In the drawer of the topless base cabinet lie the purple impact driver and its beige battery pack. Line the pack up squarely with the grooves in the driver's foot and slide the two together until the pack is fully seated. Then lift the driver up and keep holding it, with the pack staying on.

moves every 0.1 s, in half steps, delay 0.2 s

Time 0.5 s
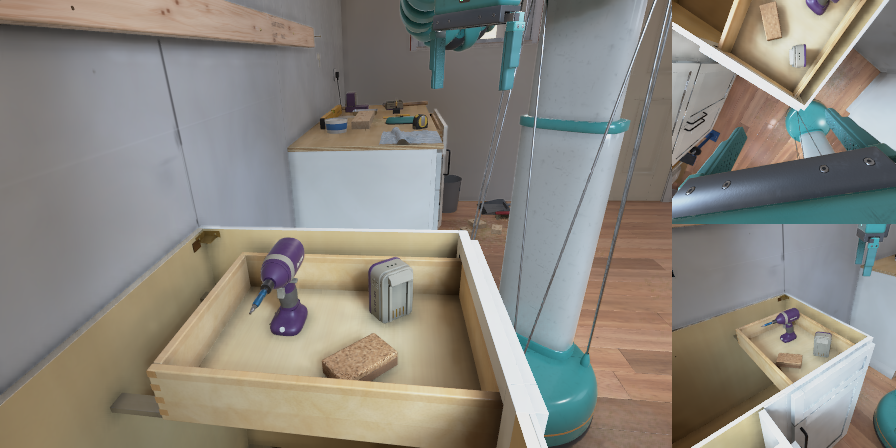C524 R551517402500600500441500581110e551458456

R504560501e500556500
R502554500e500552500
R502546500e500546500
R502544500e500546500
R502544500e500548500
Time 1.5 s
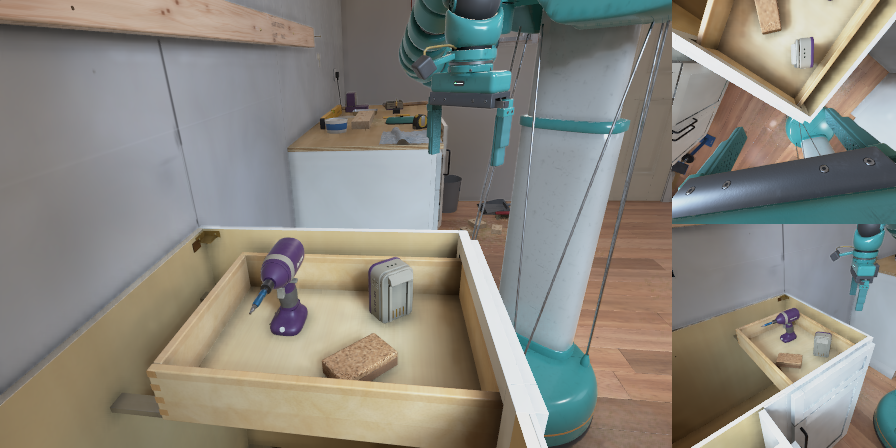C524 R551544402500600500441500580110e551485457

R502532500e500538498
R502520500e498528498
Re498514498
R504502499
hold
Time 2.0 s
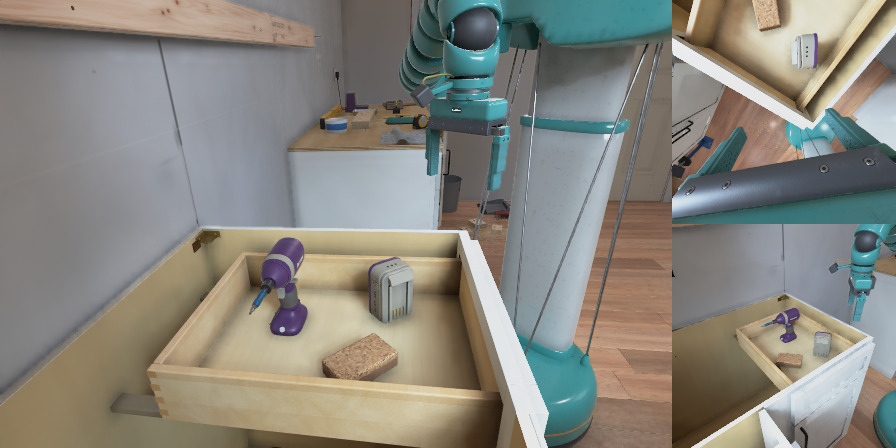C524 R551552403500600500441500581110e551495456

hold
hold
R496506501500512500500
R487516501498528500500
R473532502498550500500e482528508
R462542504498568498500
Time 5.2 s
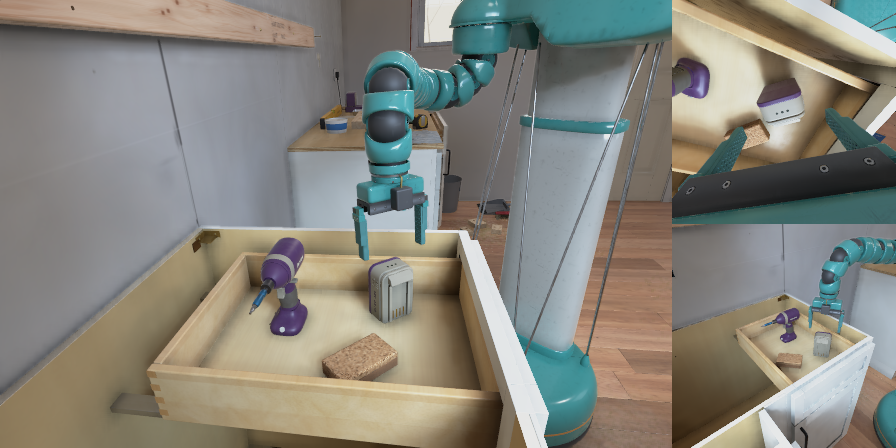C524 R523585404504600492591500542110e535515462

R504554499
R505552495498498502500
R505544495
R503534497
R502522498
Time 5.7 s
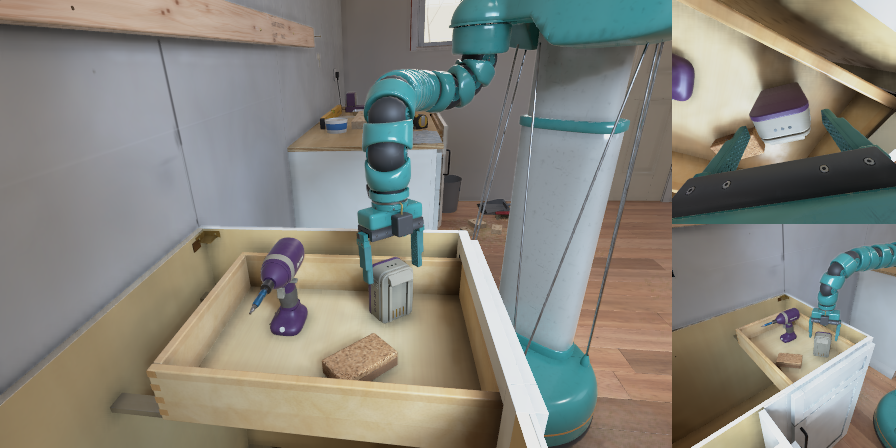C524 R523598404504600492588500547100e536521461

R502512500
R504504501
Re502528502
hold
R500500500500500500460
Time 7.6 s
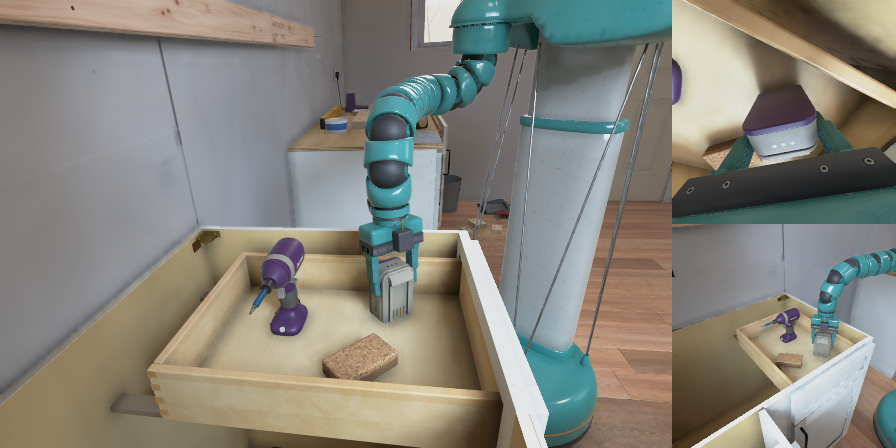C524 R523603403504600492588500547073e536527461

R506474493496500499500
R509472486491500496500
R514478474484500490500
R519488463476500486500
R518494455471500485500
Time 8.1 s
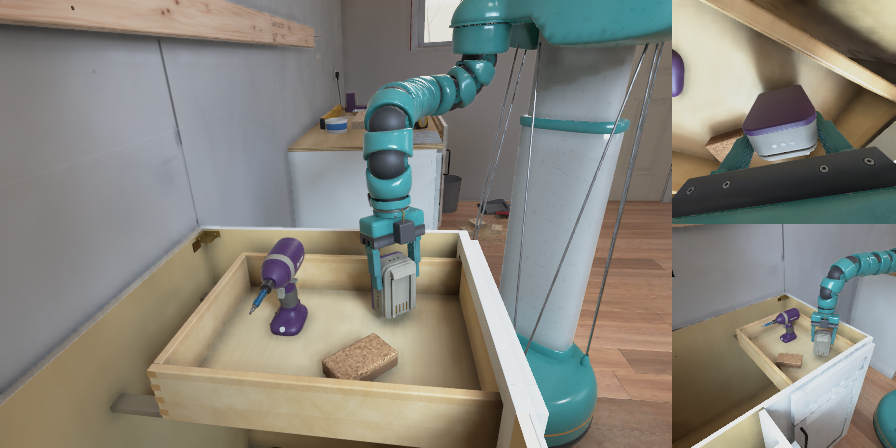C524 R525599401507599487588500547073e536527462

R521498453469500485500
R523500454469500485500
R521496452469500485500
R518496455471500485500
R520498459473500486500
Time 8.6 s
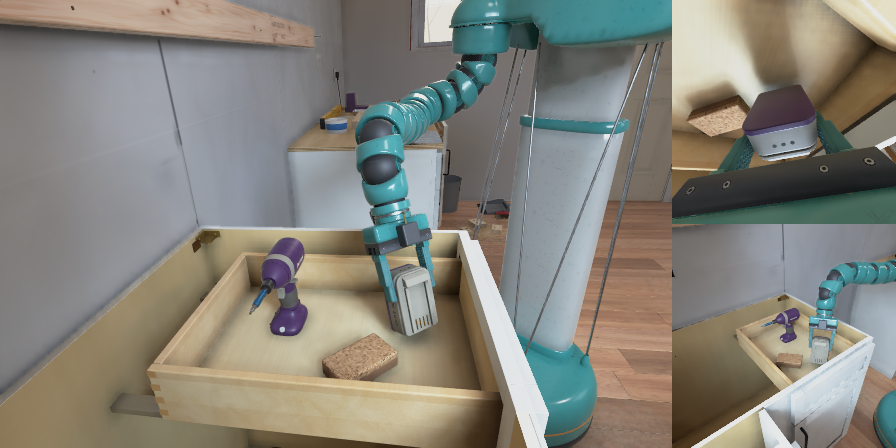C524 R530599389521590462588500547073e534538466

R515496471479500491500
R510496482487500495500
hold
hold
hold
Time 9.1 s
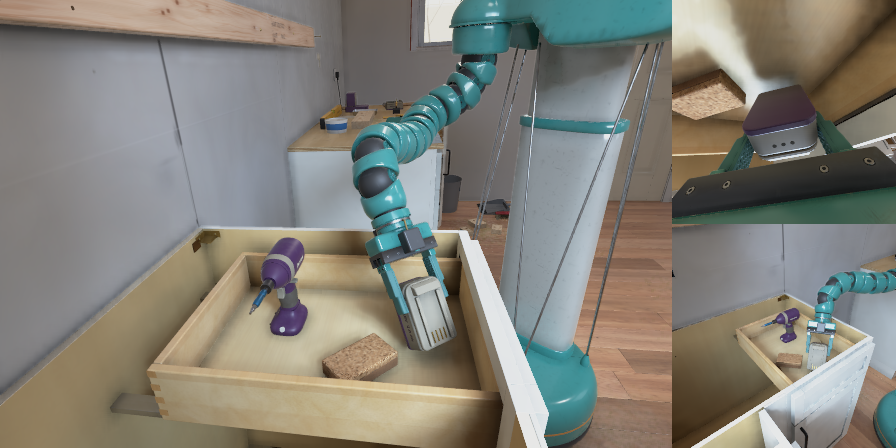C524 R533599381529579446588500547073e535549467

R502502500
R502510502
R500514508502500500500
R494514517507500504500
R488514526511500507500
R485514531515500507500
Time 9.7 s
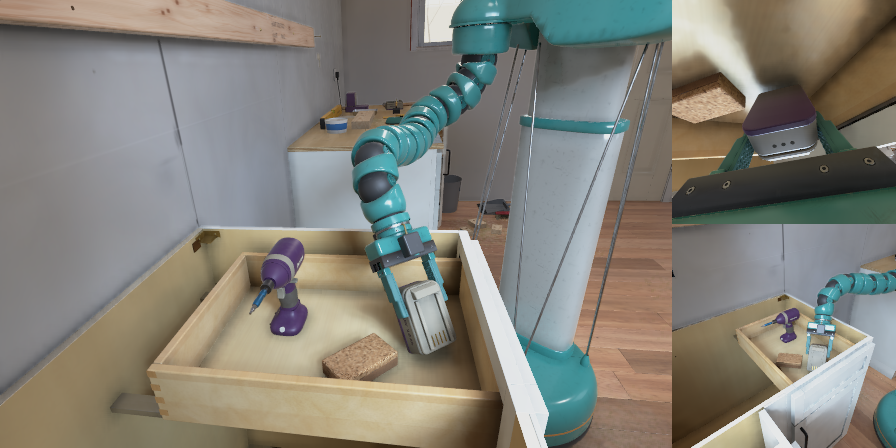C524 R533601381529579446588500547073e536550467

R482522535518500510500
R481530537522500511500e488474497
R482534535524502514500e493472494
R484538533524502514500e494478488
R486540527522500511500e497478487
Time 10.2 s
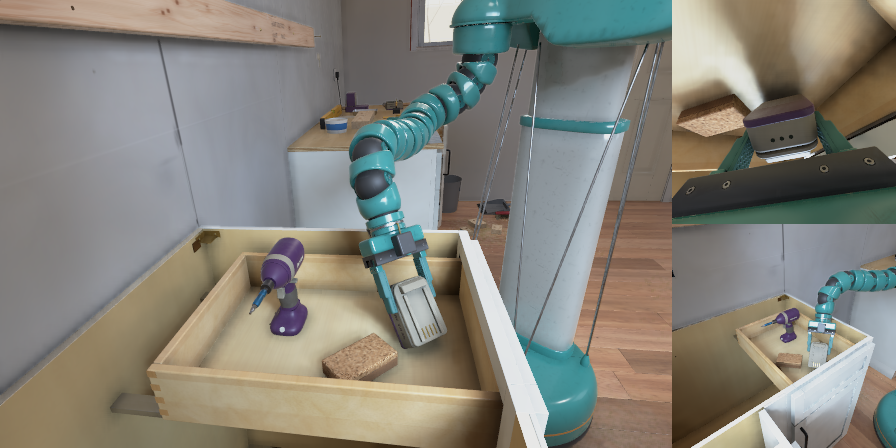C524 R529604389524586455588500548074e534547469

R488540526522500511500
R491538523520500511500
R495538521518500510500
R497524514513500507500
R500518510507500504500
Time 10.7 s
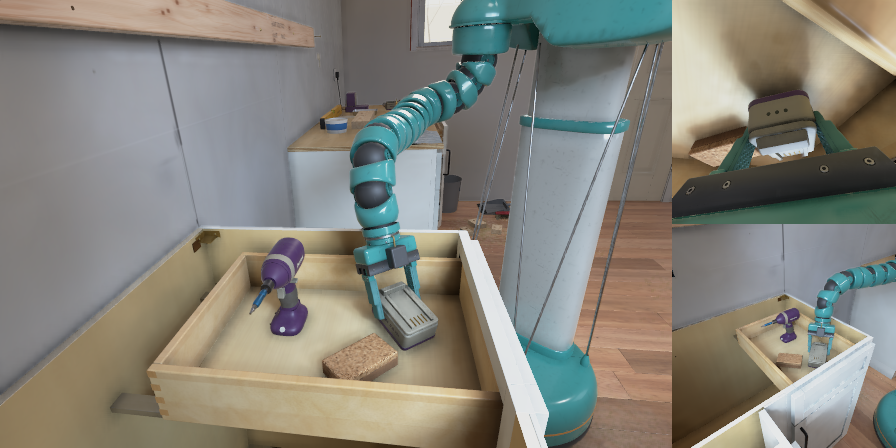C524 R524613396516594471588500547074e532542467

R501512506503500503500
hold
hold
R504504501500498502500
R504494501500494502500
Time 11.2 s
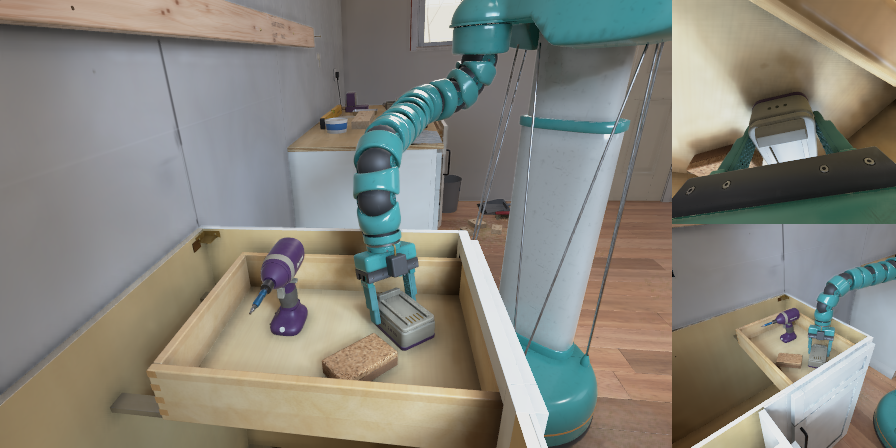C524 R523616398512597477588500547073e533541464

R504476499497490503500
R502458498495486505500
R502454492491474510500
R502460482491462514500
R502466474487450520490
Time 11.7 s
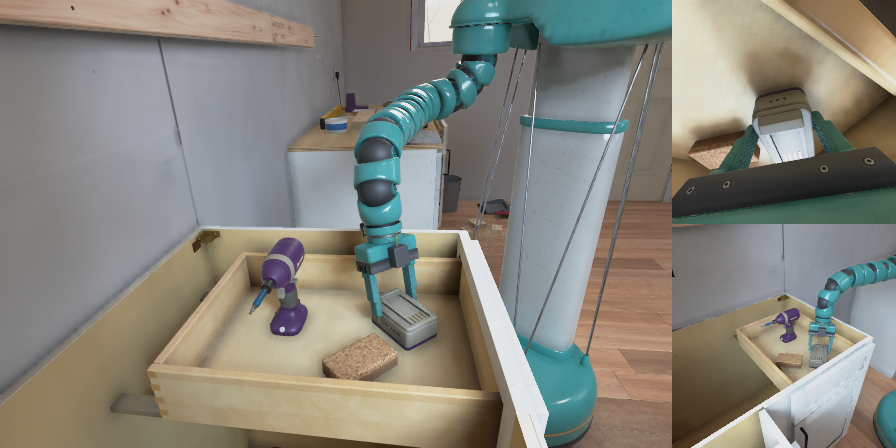C524 R523610398512596476584504555073e533538465

R502470466484442523490
R500472465484438525490
R502474464484436527500
R504472464485436529500
R502472464485438529500
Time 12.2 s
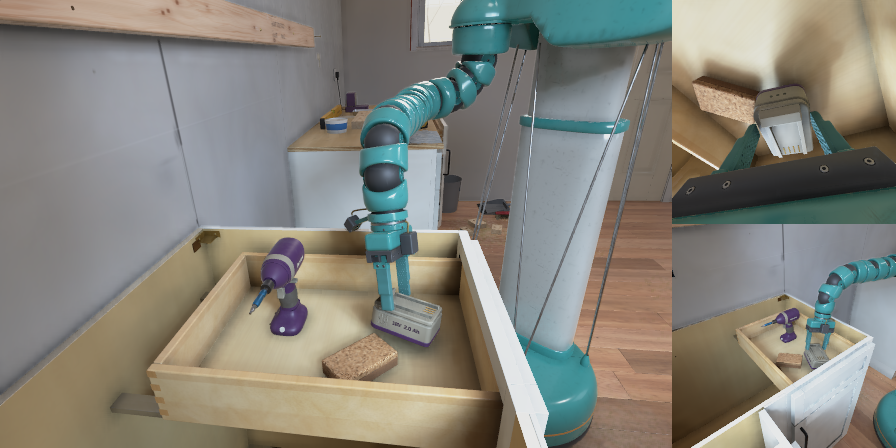C524 R523603390506595469544526586071e535534464

R502476464487438530500
R506480464489438532500
R510484463488438534500
R515488462488438534500
R517492463490438537500
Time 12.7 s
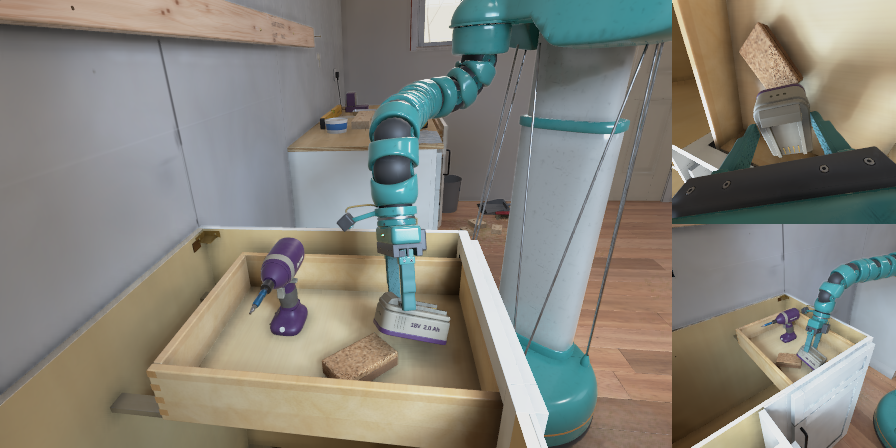C524 R524598380501591459480540590071e538531460

R519494463491440539500
R519494461491442539500
R517492463493442539500
R517494463493442539500
R518496465493446539500
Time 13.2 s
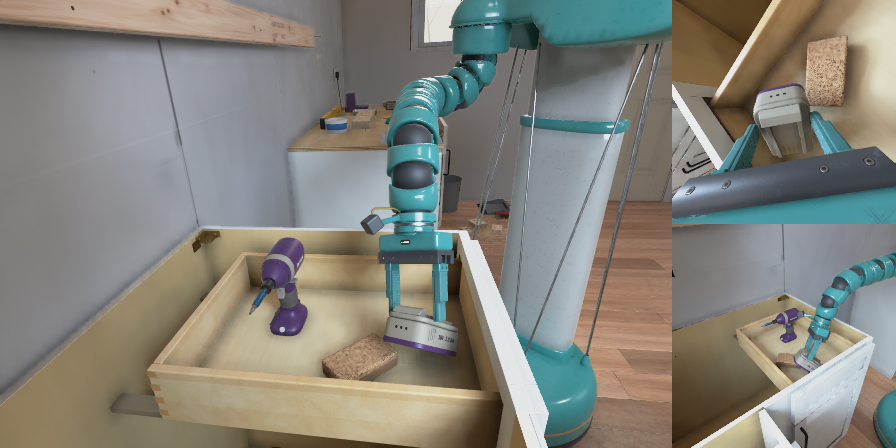C524 R528597370495587451424529559071e542531456

R514506474496454536500
R508514483498464528500
R506516493498476518500
R502512500498488510500
R497512503
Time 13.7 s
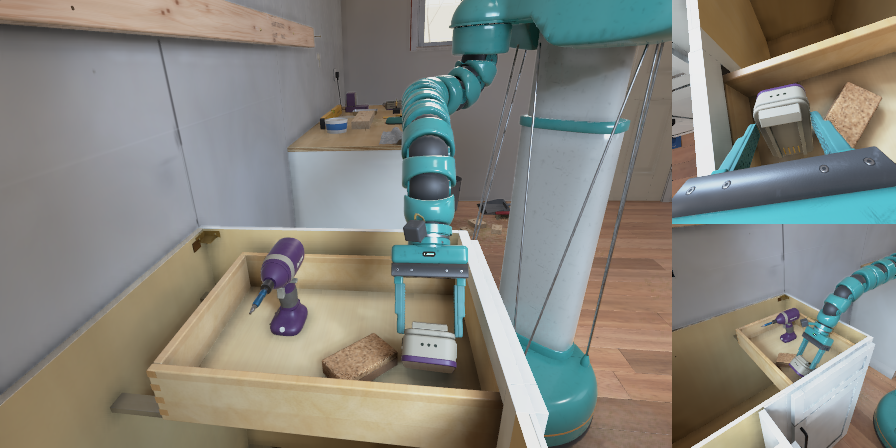C524 R531599362491583444402503520071e547532452

hold
hold
R499512504503500503507
hold
R499516506
R499520506
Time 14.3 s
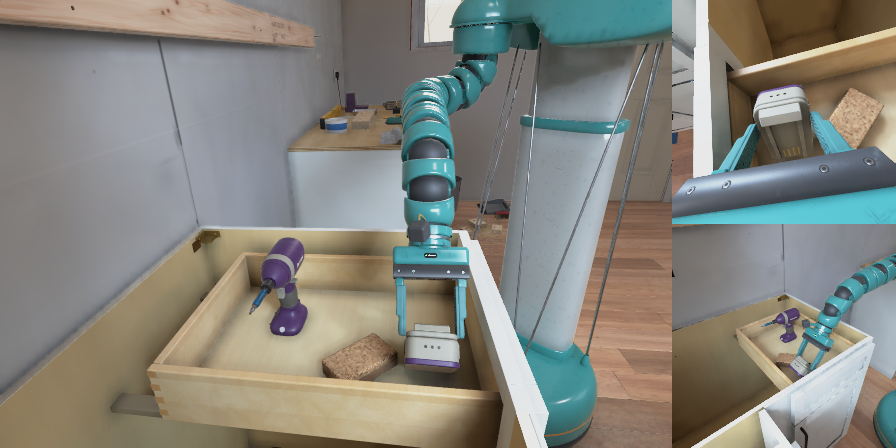C524 R531599362492581442401501516071e546534452

R500522508
R500524510
R500526510
R500530510
R501524504502502500500
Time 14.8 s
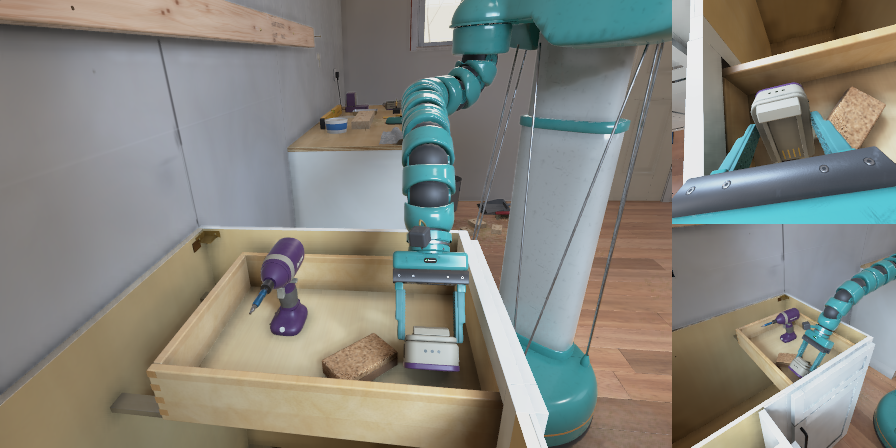C524 R531601362491581442401500516072e547535453

R501516496498502500500
R499508485491502502500
R499504479487500503500
R499508477485500503500
R497514477483502502500
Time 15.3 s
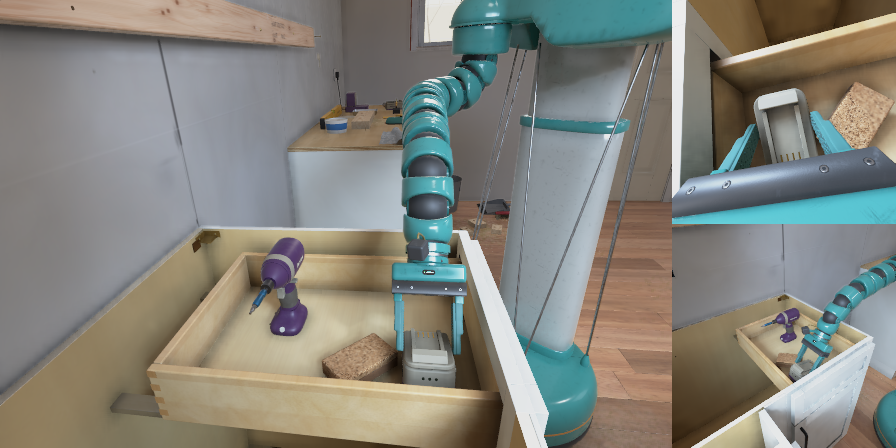C524 R530606361490580441401500516072e547538452

R499520479485500503500
R499518485487500501500
R498516489491502502500
R499518494496500501500
R501520494
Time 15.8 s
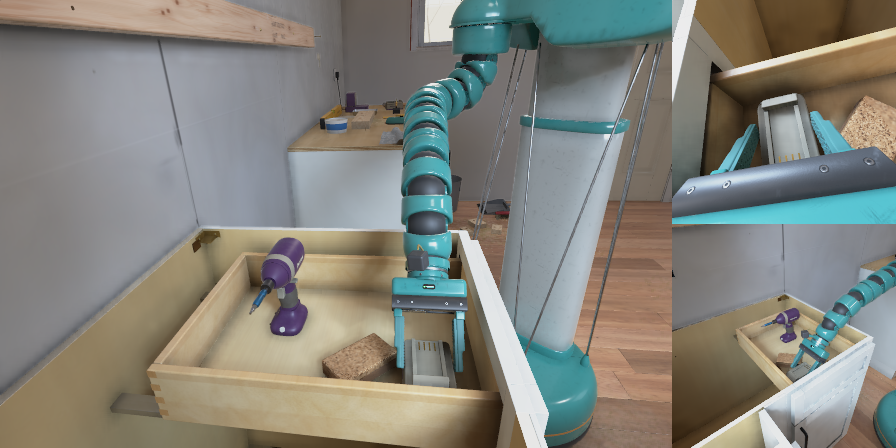C524 R529609356488571430401500516072e547545452

R501520496
hold
hold
R503516497
R503512495
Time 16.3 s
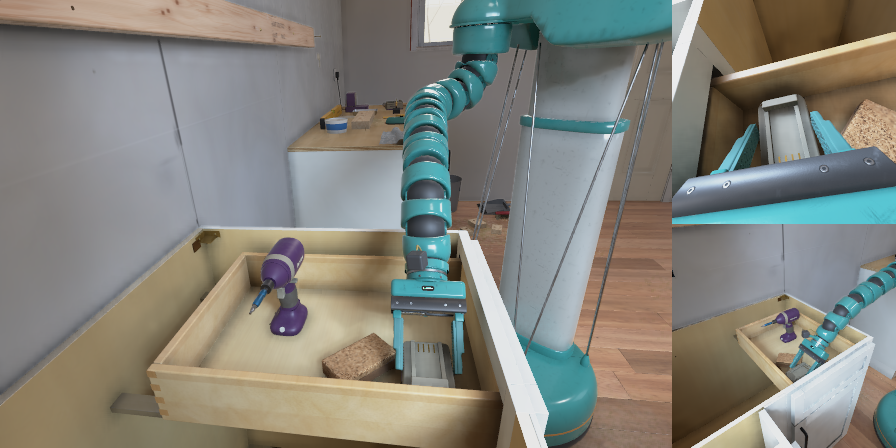C524 R529609355488568428401500516072e547546452

R502508490
R501506486
R502504484
R502504484
R502504484
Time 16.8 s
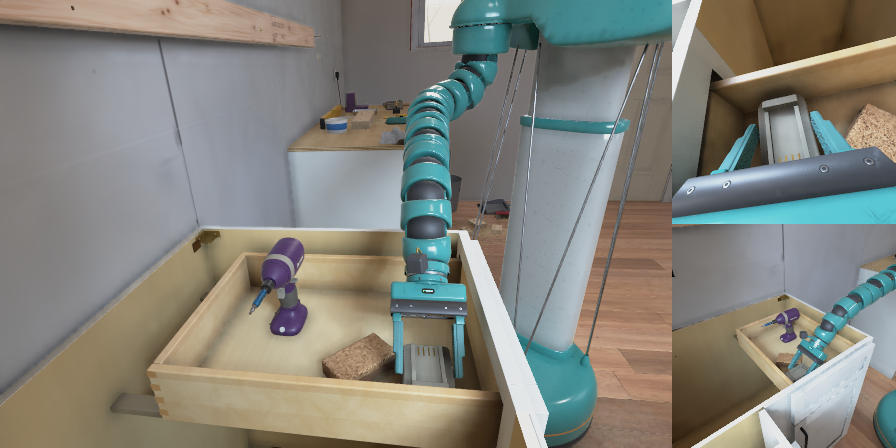C524 R528609353488569429401500516072e548548451

R501504488
hold
hold
hold
R502498500500500500500
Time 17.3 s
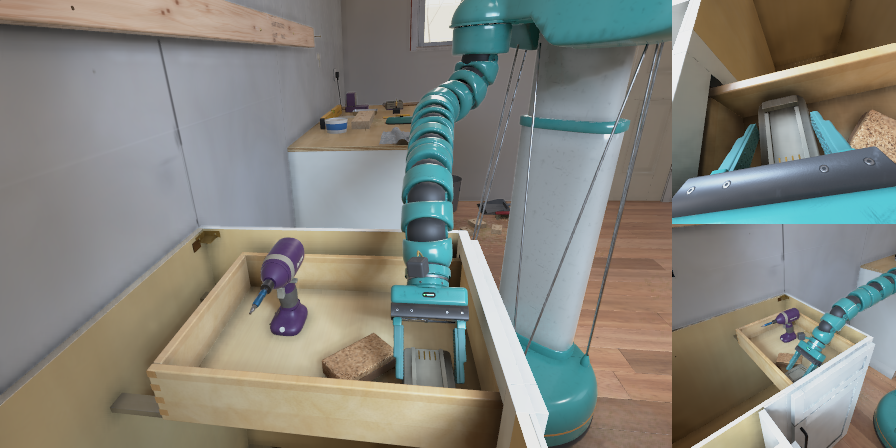C524 R528609350488570429401500516072e549550448

hold
hold
R502498498
R504496501
hold
R502496502
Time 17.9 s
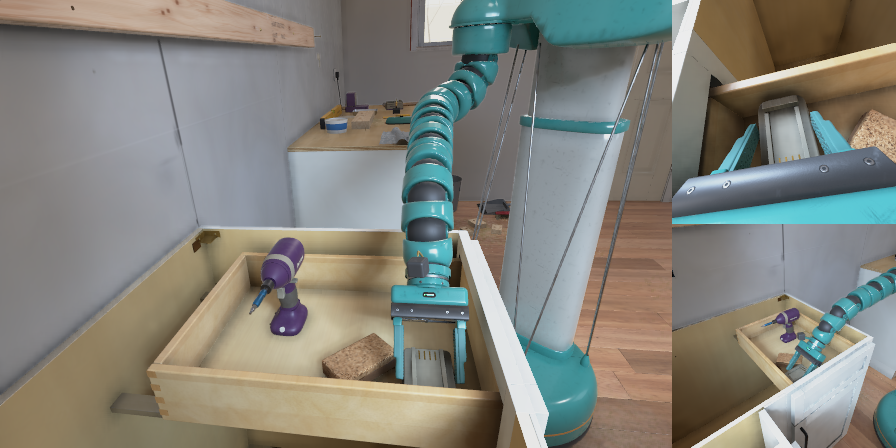C524 R528609350488570429401500516072e549549448

hold
R500498500500500500520
R502498500
hold
hold
hold
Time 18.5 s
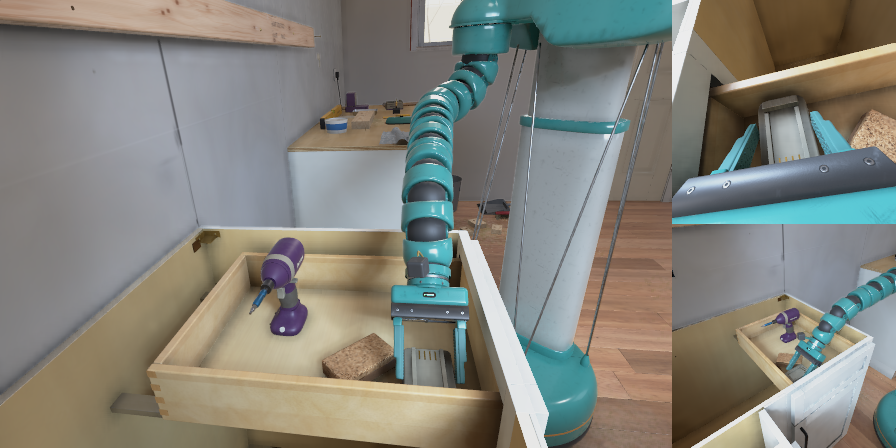C524 R528609350489570429401500516072e549549448

hold
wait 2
R501494504500500500503
R504486509
R507470522
R510452535
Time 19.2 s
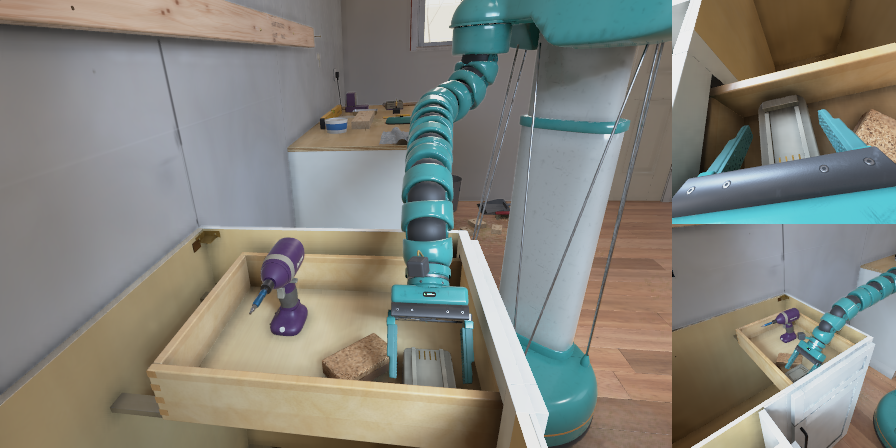C524 R528609351489570429401500516092e549549449

R507436541498500500500
R506428536
R502446525500500500500
R501474513
R501486504
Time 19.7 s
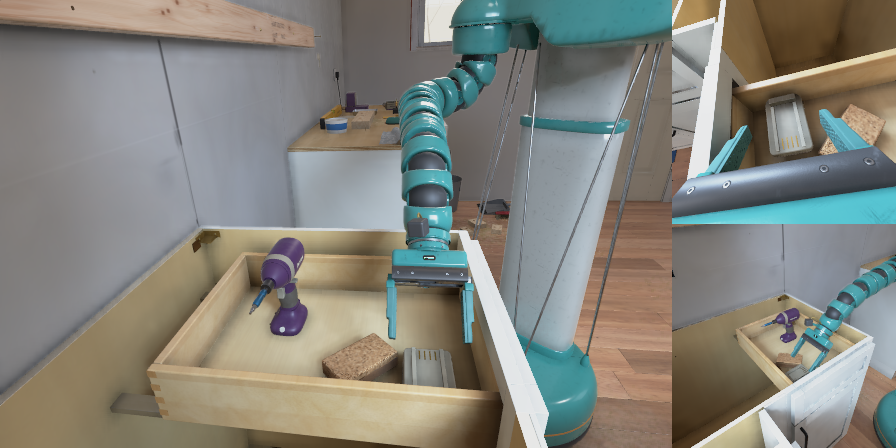C524 R529596359488569429401500517095e546538458

R499488504
R499486506
R497488505
R502486502
R513482497498496502500
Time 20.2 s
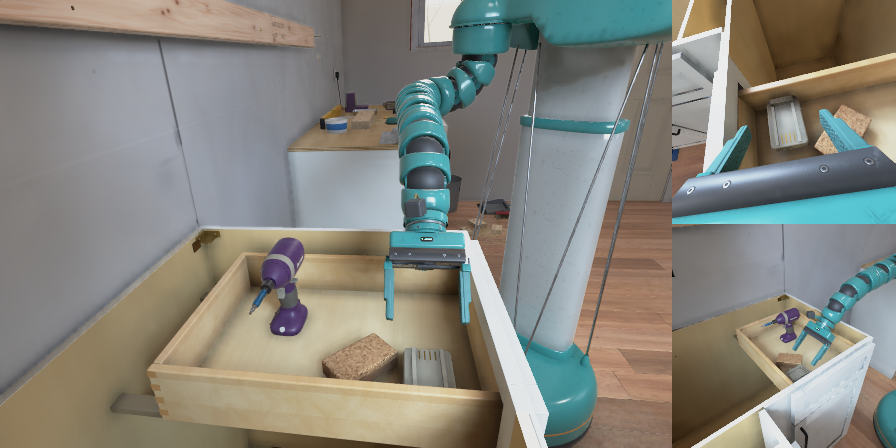C524 R529591362488569429401500517095e545535461

R511482496
R494490509500500500500
R484496517500504500500
R488494516e543606502
R489490512500504500500e546586498
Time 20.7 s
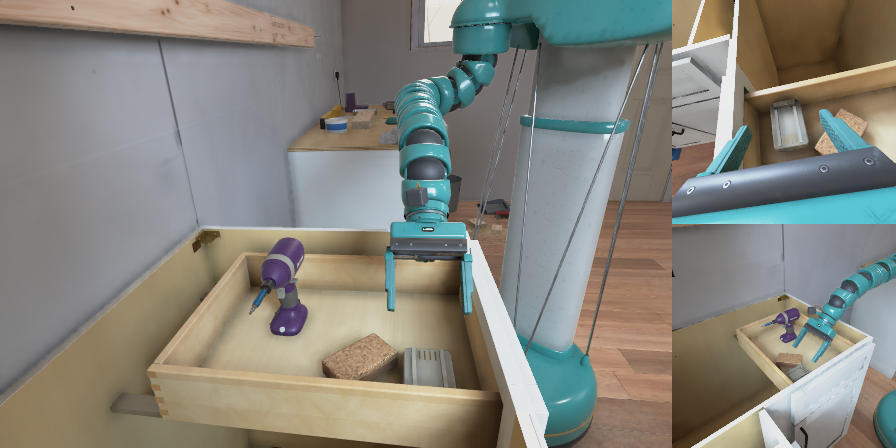C524 R529587362489569428401500515095e545534463

R476492525e532558503
R455486543500504500500e517542514
R442474557e508530520
R432472565498502502500e502526517
R430474566496502501500e495526513
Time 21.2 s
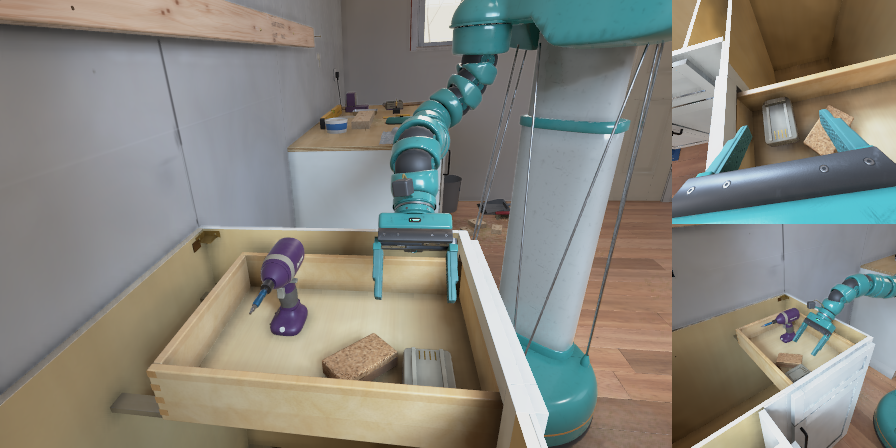C524 R524584367488568428401500517095e552550465

R427476568e483528511
R423472569498500502500e460522515
R423470569497500503500
R422470571497502503500
R422468572496502501500
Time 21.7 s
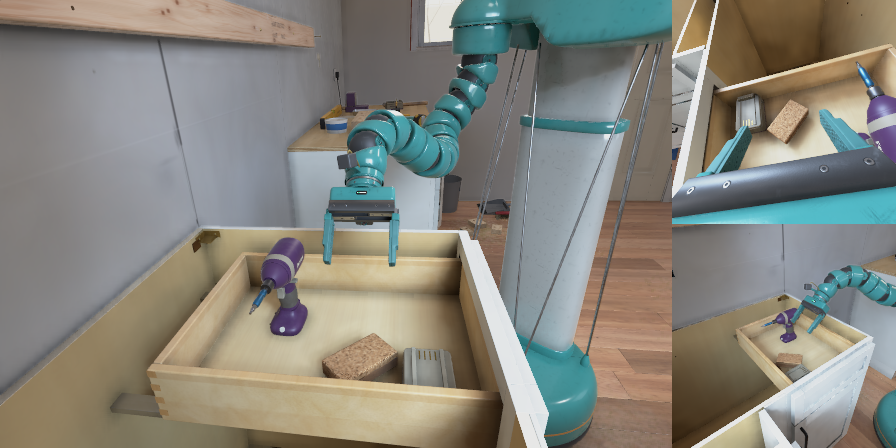C524 R504578386487566426402501518095e549557469

R422470572
R424474571498500502500
R432474565498500502500e439478560
R450478548e450478548
R468484532498500502500
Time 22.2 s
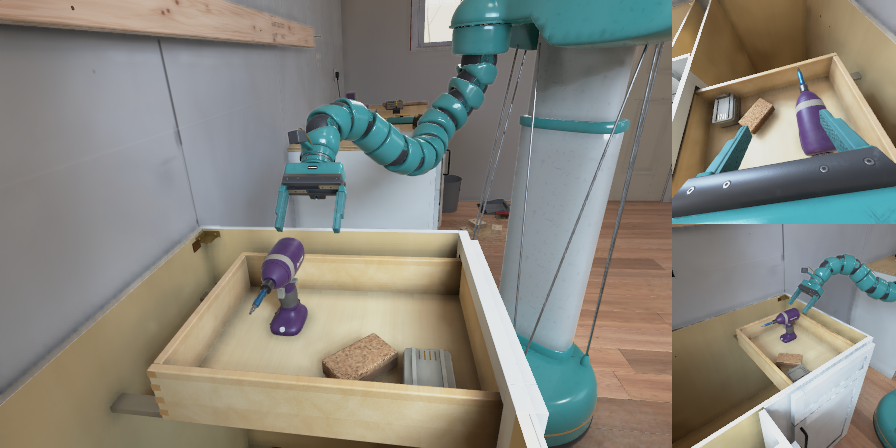C524 R482571405486564424402500519095e532555482

R487494513
R497498503
hold
hold
hold
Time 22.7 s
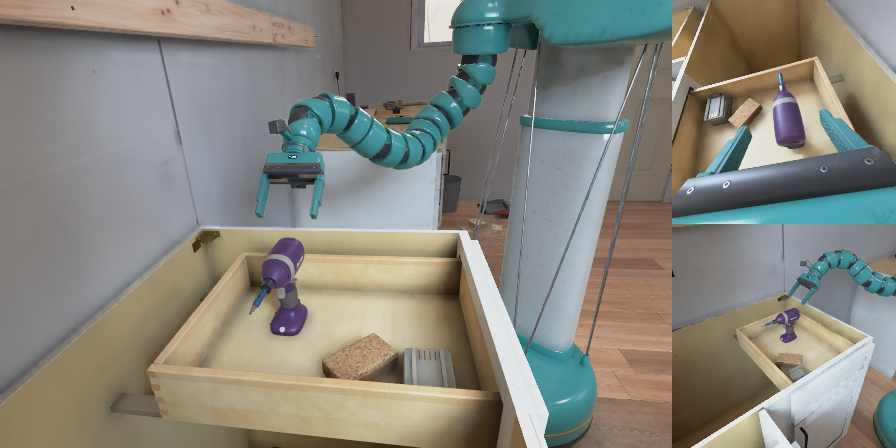C524 R474568413485563424402500519095e525553489

R504498499
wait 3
R502504492500500500490
R502514484
R499526475
R497534467
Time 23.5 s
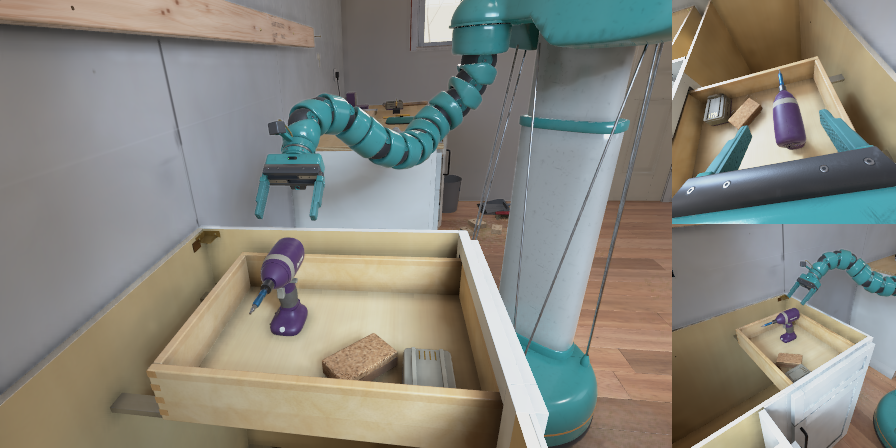C524 R474569412485563424402500519095e525553489

R496538464
R496540462
R497534467
R496530470
R498524475
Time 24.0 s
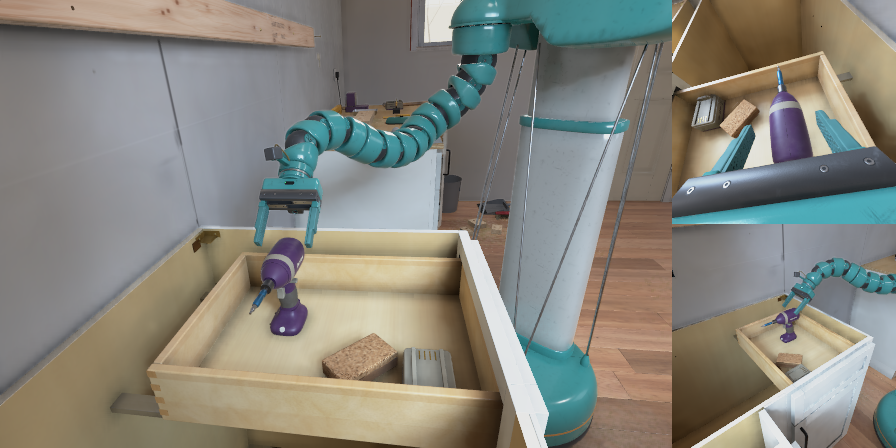C524 R473580403486563424402500519085e522554488

R498520481
R499510487
R502506492
hold
R502498498
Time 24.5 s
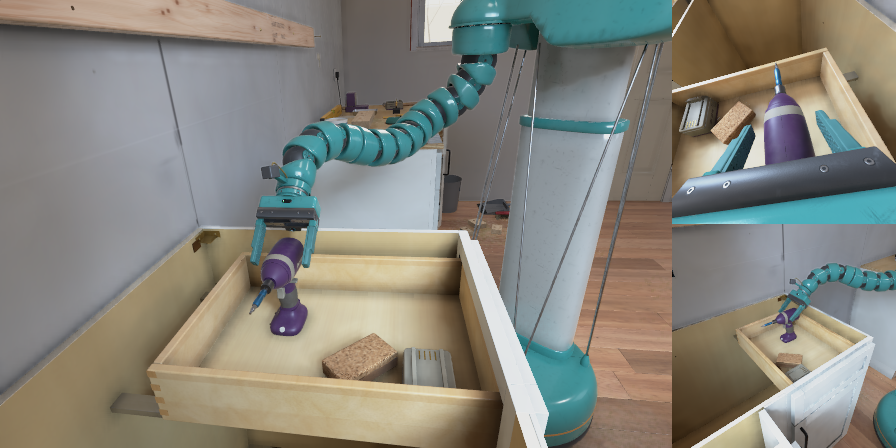C524 R471586398485563424402500519085e519554487

R502498498500500500460
R502498498500500500460
R502498500500500500460
hold
R502498500500500500460
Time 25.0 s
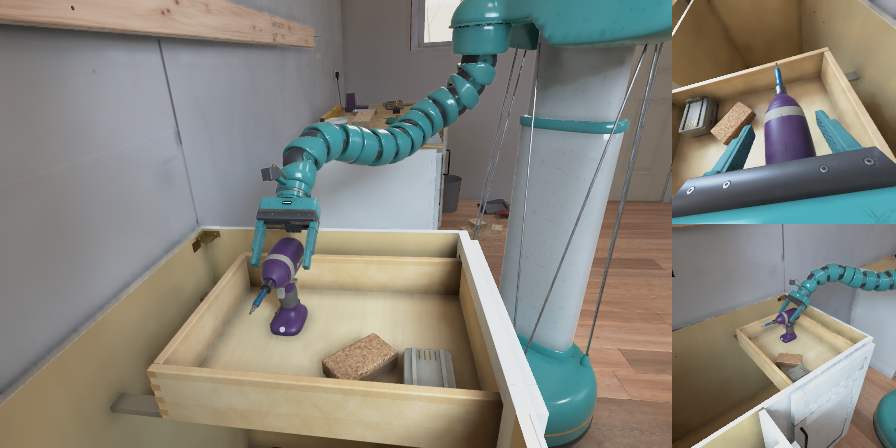C524 R472586397485563424402500519079e519554486

R504498499500500500490
R504498499502500502490
R504498499502500502490
R502498500
hold
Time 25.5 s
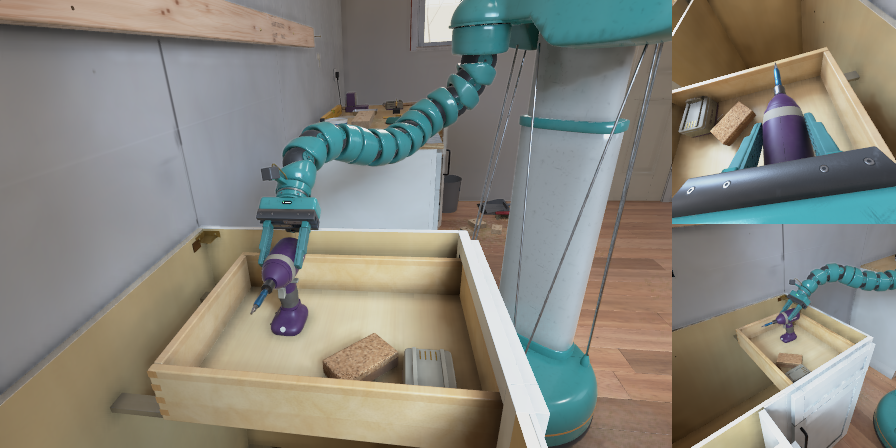C524 R472586397485563424402500519055e519554486

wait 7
R502492500
R502486500
R506474499
R517462496
R536462488
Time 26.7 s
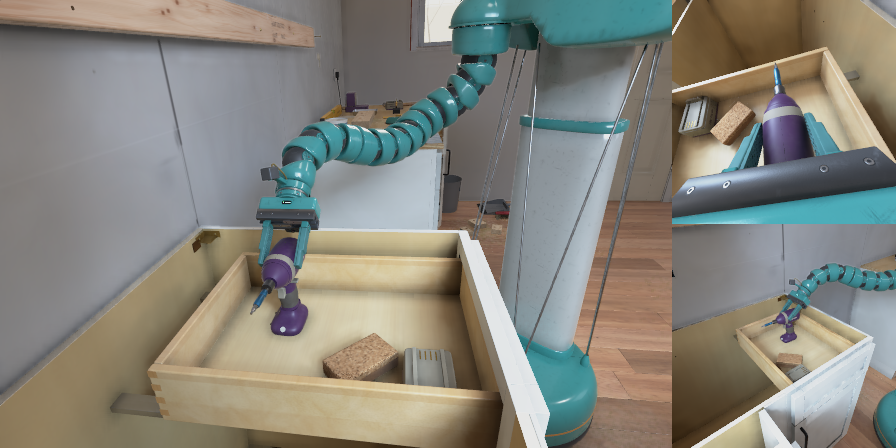C524 R471586397485563424402500519055e519554486

R553462481
R567466474
R577474470
R582478465496498499500e567518456
R583480468
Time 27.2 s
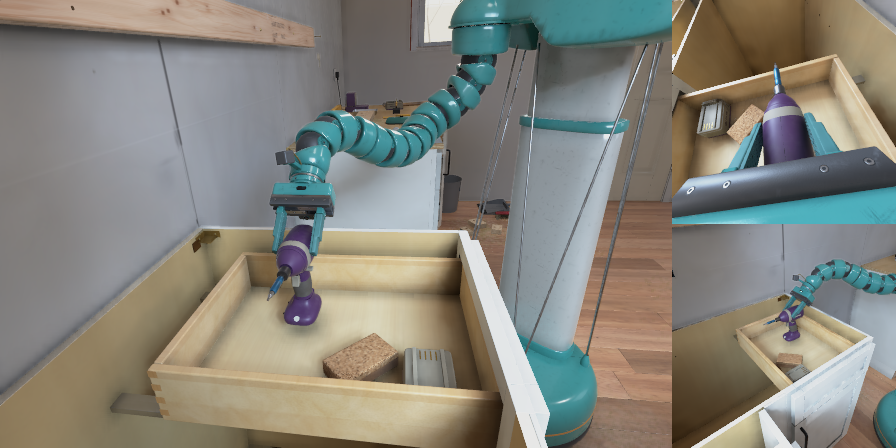C524 R481578394485564425402500519055e528553481

R583480468498498502500
R583480468e569512456
R585480468
R584480466
R583482468498498500500
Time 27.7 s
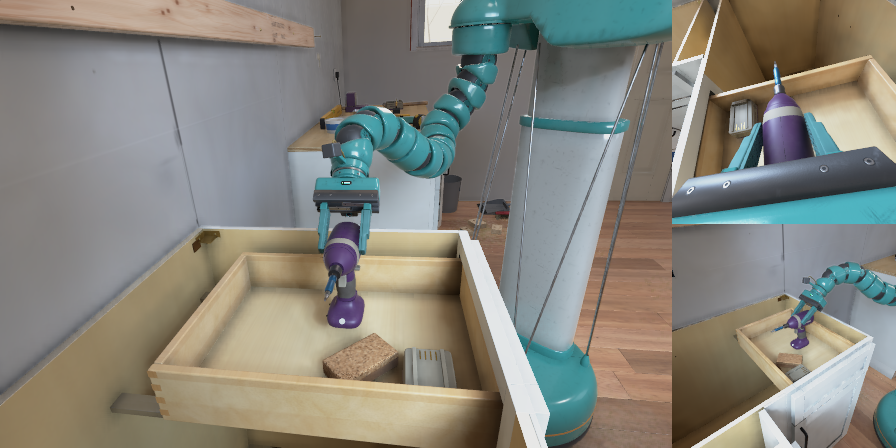C524 R502575386486564424402500518055e548557470

R583478468
R578480471
R574486474
R558496480
R542500487500498500500e525514487
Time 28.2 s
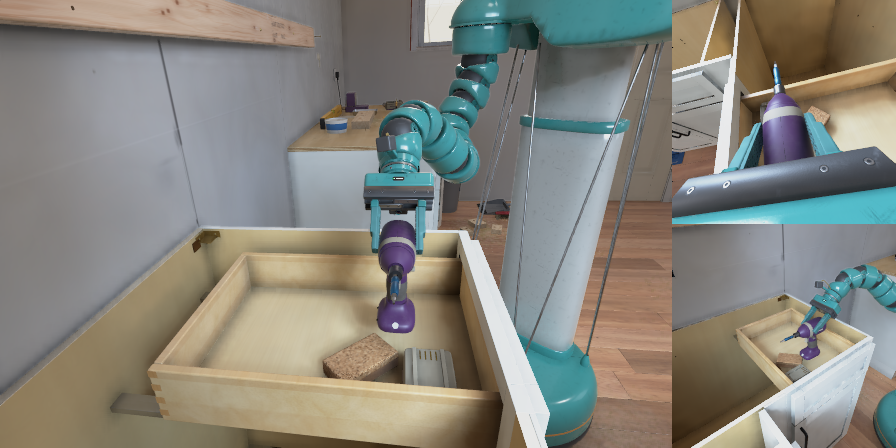C524 R523571378487563424401500517055e566557462

R524502493
R511500498498498502500
hold
hold
hold
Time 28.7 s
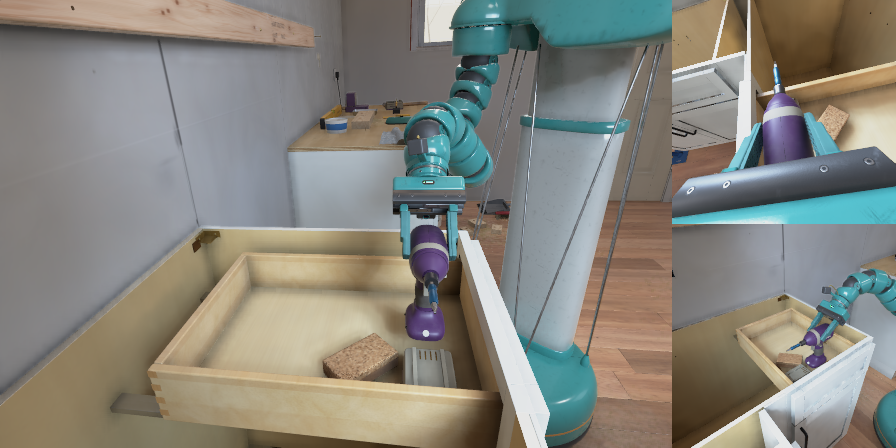C524 R532573374488563424401500516055e573559459

hold
R502498500500500500500
R502500498
R500500490502500500500
R500500482504502499500
R497496469
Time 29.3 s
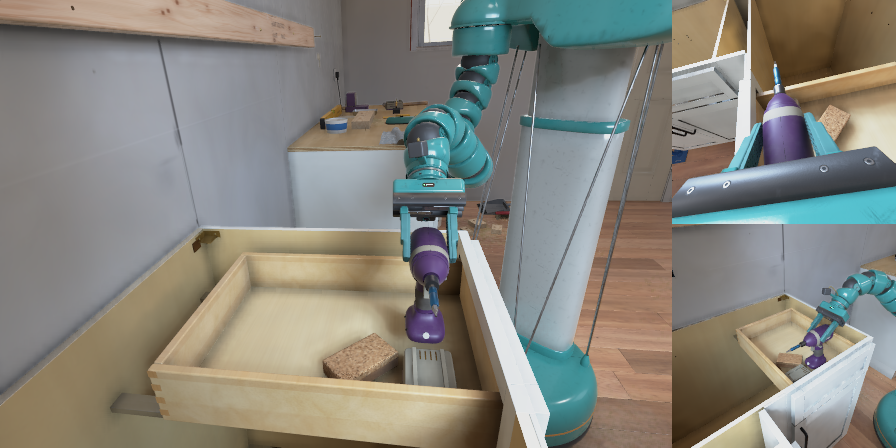C524 R532574374488563424401500516055e573559459

R495492458500500500500
R492492453
R496494454
R496492454
R495494458
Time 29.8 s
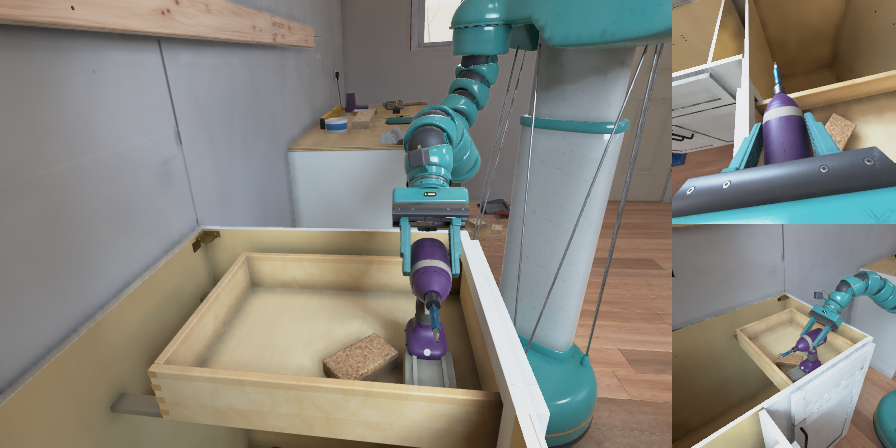C524 R530574364488565425401500516055e565555456

R494494464
R498494473
R499494477
R499496485
R499500487
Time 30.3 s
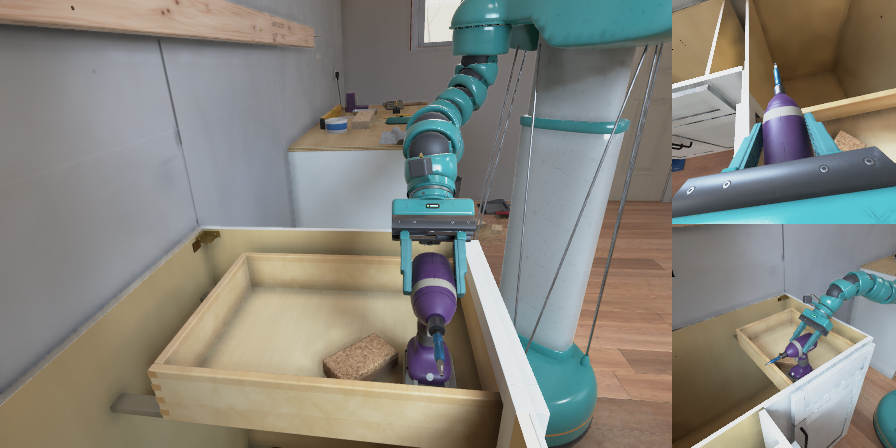C524 R529574353488565425401500516055e555548452

R500504492
R500510490
R499516487
R499524485
R499530485
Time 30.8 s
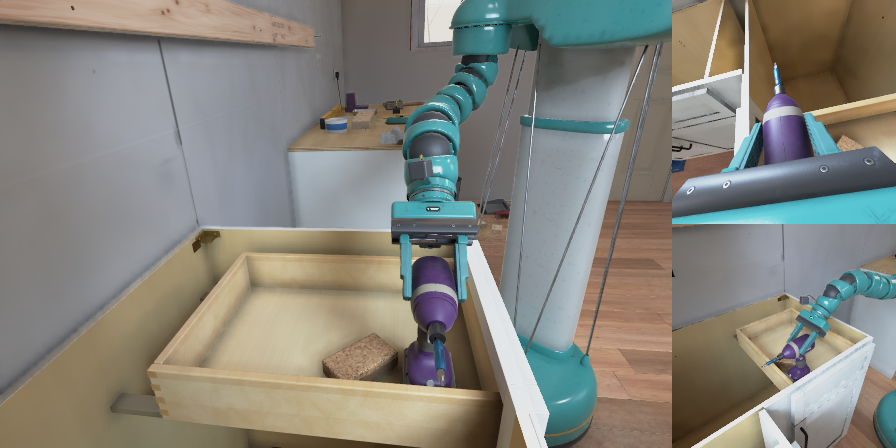C524 R528574350488565425401500517055e552544450

R500534484
R500538484
R500538484
hold
hold
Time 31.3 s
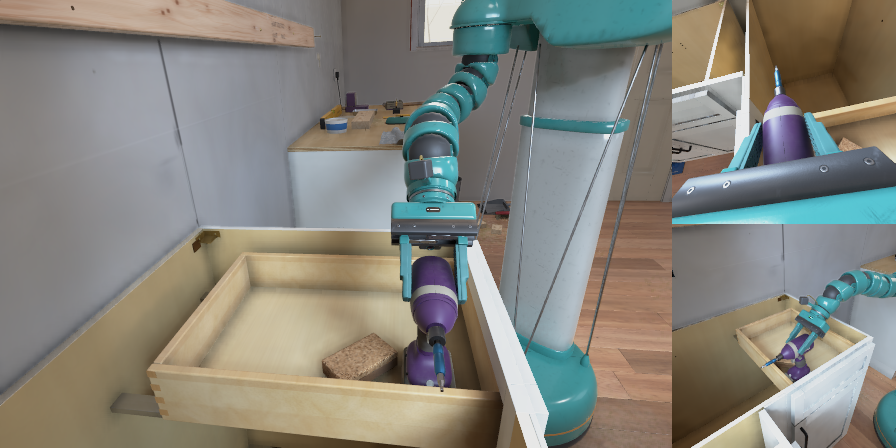C524 R528574349487564424401500517055e552544449

hold
R501530488
R502524492
R503512497
R503502503
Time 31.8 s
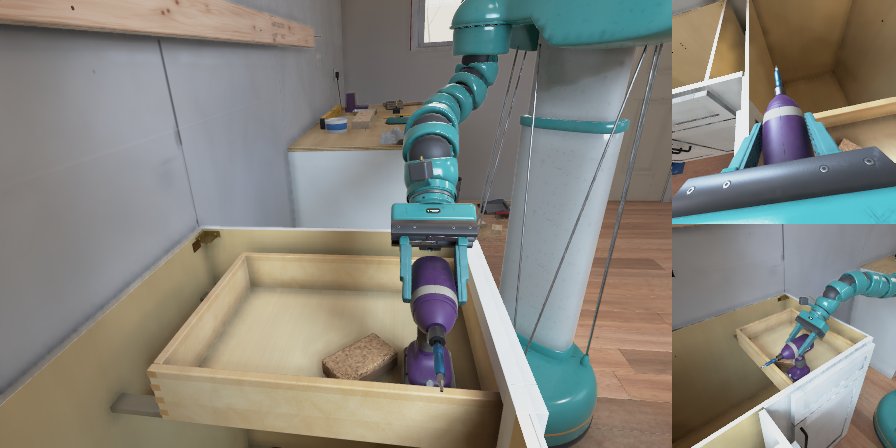C524 R528574349487564424401500517055e552544449

R505494505
R505490505
R505488505
hold
R503488503
